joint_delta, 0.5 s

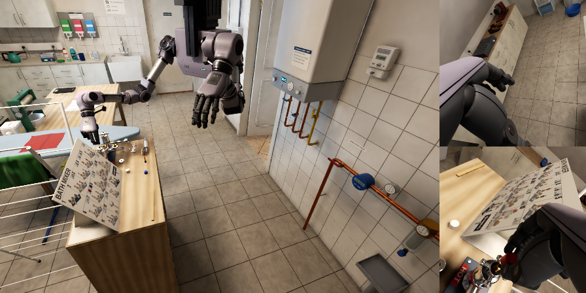R joints 34 15 73 43 -84 -52, 613 -303 182, 0 1 -100, 64 77 1, 13, tips 15 32 124, 22 61 125, 5 60 125, -12 42 56, -28 40 52. L joints 57 26 95 27 -115 3, 593 425 530, 0 0 -100, -100 0 0, 96, tips 15 12 123, 26 -105 124, 5 -106 125, -16 -106 122, -40 -102 103. Torso joints 765. Base. Camera 1106 770 831, -72 -41 -57, -51 86 3

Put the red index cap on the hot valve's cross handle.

R499503455520532472487t501509497i500495499m500497499r500500500l500500500 Lt500500500
